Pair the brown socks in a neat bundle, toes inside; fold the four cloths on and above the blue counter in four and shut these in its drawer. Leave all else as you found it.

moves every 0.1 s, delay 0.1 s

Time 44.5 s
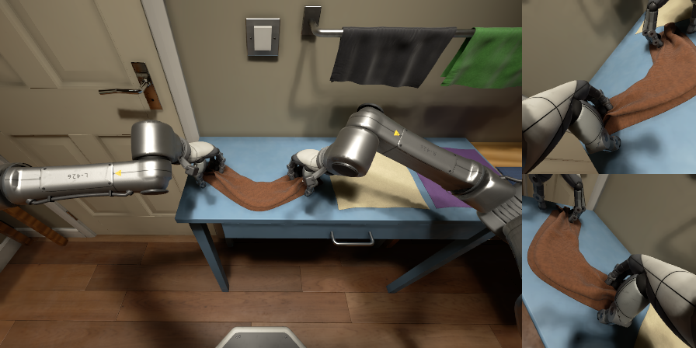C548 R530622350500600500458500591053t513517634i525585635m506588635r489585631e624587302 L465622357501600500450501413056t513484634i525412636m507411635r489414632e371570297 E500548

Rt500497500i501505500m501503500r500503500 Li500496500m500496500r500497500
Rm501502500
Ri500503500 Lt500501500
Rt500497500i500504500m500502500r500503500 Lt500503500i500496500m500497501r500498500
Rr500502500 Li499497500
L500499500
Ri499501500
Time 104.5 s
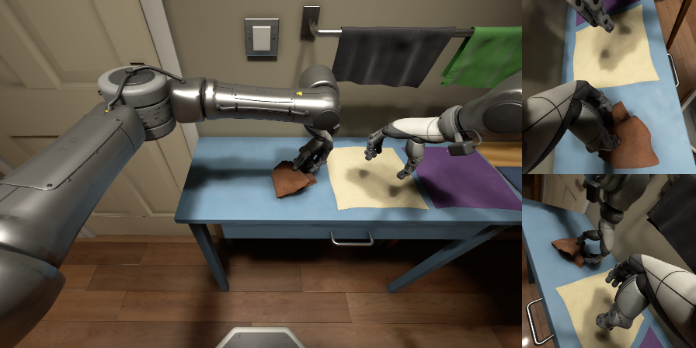C548 R577594343500600501445500584064t512511634i525591635m506592636r489591631e654547263 L533614358457588478424452457048t513481634i525417635m507417635r489416631e450550334 E500548

L494500497499500502500
L492499495499500502500
L490499494498499502500
L489500494
L489500493499500502500
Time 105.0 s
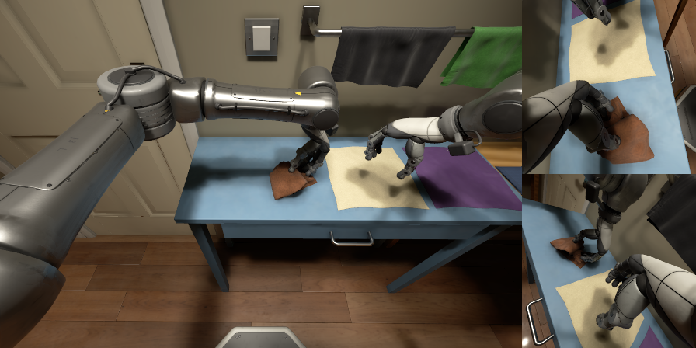C548 R577594343500600501445500584064t512511634i525591635m506592636r489591631e654547263 L530615357454585474426448457048t513481634i525417635m507417635r489416631e449550334 E500548

L489499493499500502500
L489498494499500501500
L489498493499500501500
L488498493499500501500e492497500
L487498492499500501500e494496501
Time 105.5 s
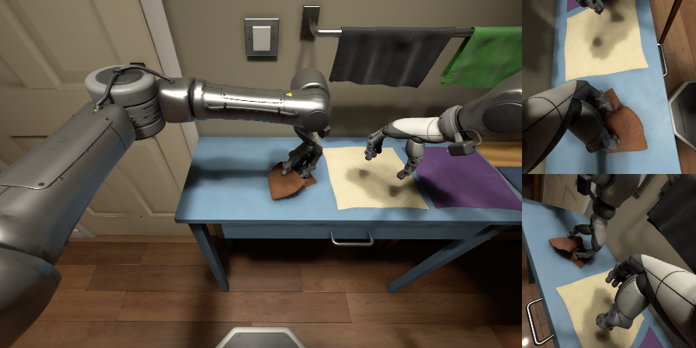C548 R577594343500600501445500584064t512511634i525591635m506592636r489591631e654547263 L524615354452584473428445458048t513481634i525417635m507417635r489416631e444549335 E500548

L488498493499500501500
L489498493499500501500
L490497494
L492499494500500501500
L495499497
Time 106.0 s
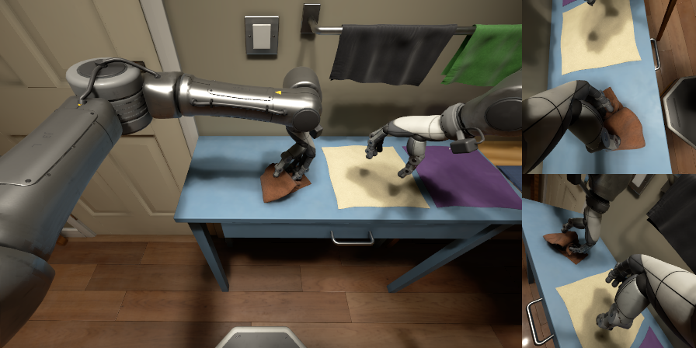C548 R577593343500600501445500584064t512511634i525591635m506592636r489591631e654547263 L519613350451583472428444459048t513481634i525417635m507417635r489416631e439547334 E500548

hold
hold
hold
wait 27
L502498500
L505498502
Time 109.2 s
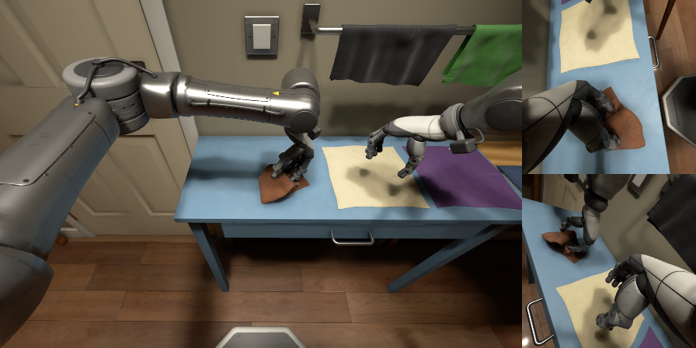C548 R577593343500600501445500584064t512511634i525591635m506592636r489591631e654547263 L518613350450582472429443459048t513481634i525417635m507417635r489416631e438546334 E500548

L508497504500500499500
L509497504501500498500
L508496504
L506495503502500498500t500501500i500499500m500499500
L504493502502500497500
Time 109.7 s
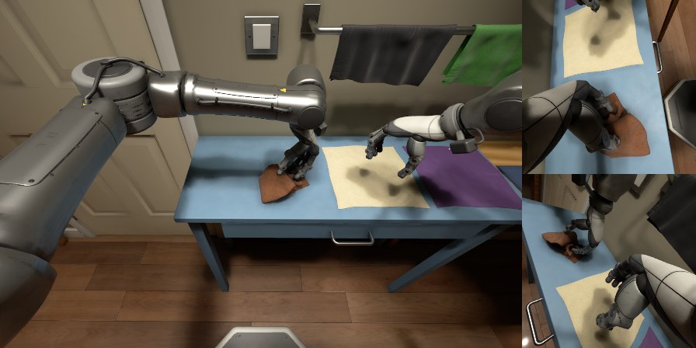C548 R577593343500600501445500584064t512511634i525591635m506592636r489591631e654547263 L522612352452583472428444458048t513481634i525417635m507417635r489416631e442546335 E500548

L502492501502500496500r500499500
L501490501503500495500
L501489500503500495500t500501500i500499500m500499500r500498500
L501487499503500494500r500499500
L501486499504500493500t500502500i500498500m500499500r500499500
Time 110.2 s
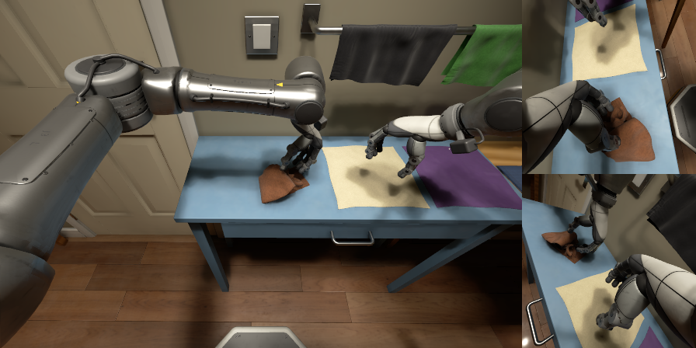C548 R577593343500600501445500584064t512511634i525591635m506592636r489591631e654547263 L524608353458587476424451456050t513482634i525416635m507416635r489415631e439545335 E500548

L499487499504500493500m500499500r500499500
L498488499503500493500
L496489498503500493500t500501500m500499500r500499500
L493489496504501493500t500501500i500499500m500498500r500499500
L488489494504503492500t500501500r500499500
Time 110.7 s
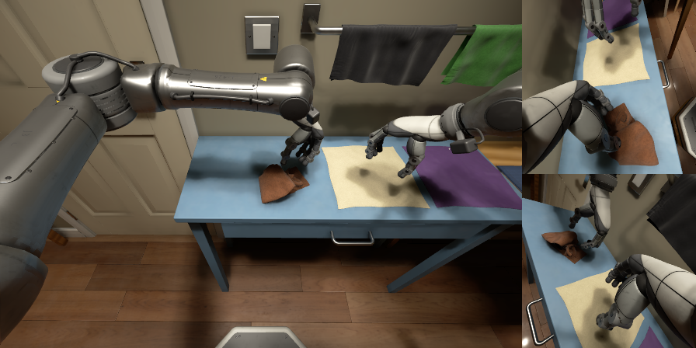C548 R577593343500600501445500584064t512511634i525591635m506592636r489591631e654547263 L524602354469593482419464453054t513484634i525414635m507414635r489414631e432545334 E500548

L484489492504503491500t500501500i500499500r500499500
L480489491504504491500t500501500i500499500r500499500
L478489490504505491500t500502500i500498500m500499500r500498500
L476490489503505491500e463503489
L475490488503505491500
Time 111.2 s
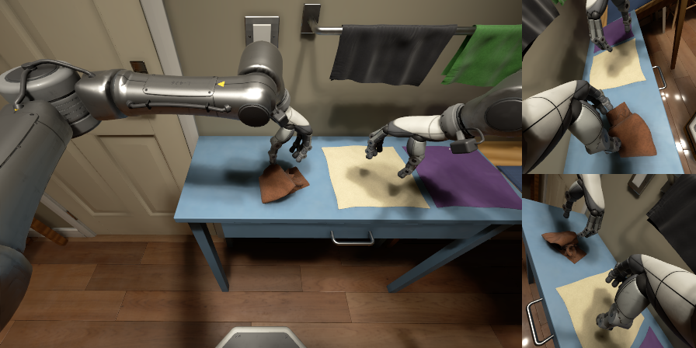C548 R577593343500600501445500584064t512511634i525591635m506592636r489591631e654547263 L517596350484598492412482457057t513486634i525413635m507413635r489412631e415547330 E500548

L474490488504505491500m500499500
L474492488504505492500t500501500i500499500r500499500
L476493489503505493500
L479493490502505493500t500501500i500499500m500499500r500499500
L482495492501504494500t500501500i500499500r500499500
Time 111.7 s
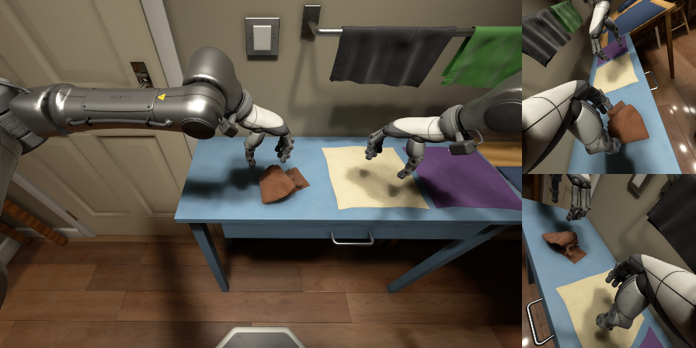C548 R577594343500600501445500584064t512511634i525591635m506592636r489591631e654547263 L505593345499600500406499465060t512487634i525411635m507411635r489411631e395550321 E500548

L485496493501503496500
L491497495501502498500
L496499498
hold
hold
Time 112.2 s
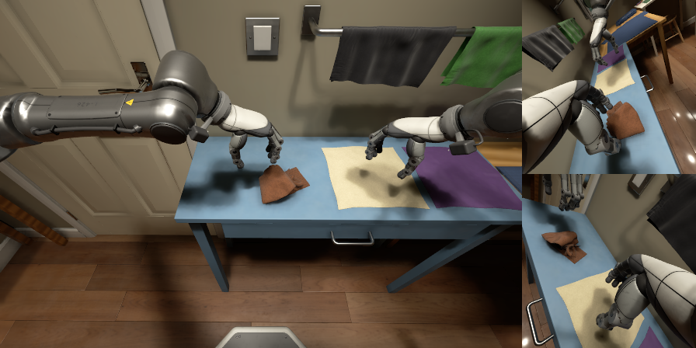C548 R578594343500600501445500584064t512511634i525591635m506592636r489591631e654547263 L499591342505600502405506469061t512488634i525410635m507411635r489410631e386551316 E500548

L500502499500499499500
L501505500501499497500
L502509500502499495500
L503512501502498494500i500501500r500501500
L504514501502498493500
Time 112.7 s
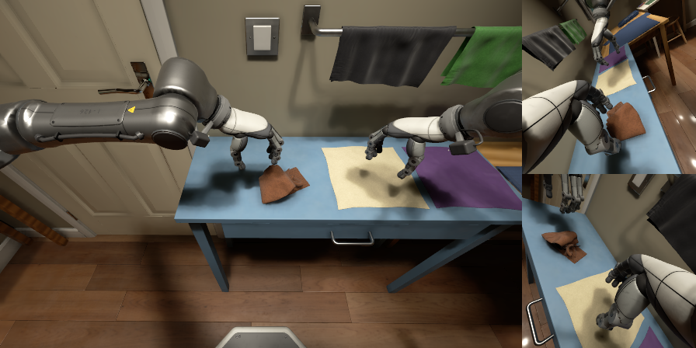C548 R577594343500600501445500584064t512511634i525591635m506592636r489591631e654547263 L500593343509600503406509468061t512488634i525410635m507411635r489410631e386554315 E500548

L504515501503498493500
L504516501503498493500
L503517501503498494500t500499500
L503518501502498494500m500501500
L502517500502498495500m499500500
